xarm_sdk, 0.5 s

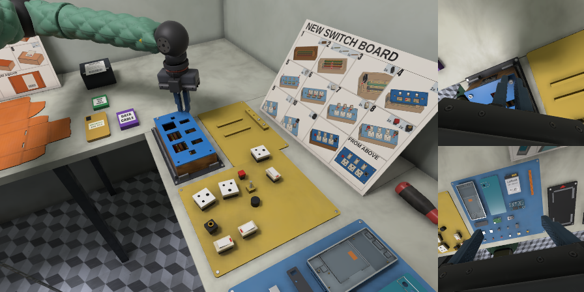R 703 -313 234, 0 0 -100, 0 -100 0, 110. L 618 413 60, 0 0 -100, 81 -59 0, 14. Base. Camera 459 -242 489, 28 69 -67, 90 -42 -6
right.set_servo_cartesian([703.2, -313.4, 233.6, 180.0, 0.1, 0.0])
right.set_gripper_position(850)
left.set_servo_cartesian([618.2, 412.6, 60.2, -180.0, -0.1, 54.0])
left.set_gripper_position(108)
base.move(0.0, 0.0, 0.0)

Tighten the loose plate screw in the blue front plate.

right.set_servo_cartesian([703.1, -313.5, 233.7, 180.0, 0.2, 0.0])
left.set_servo_cartesian([618.2, 411.8, 59.5, -179.9, -0.1, 116.7])
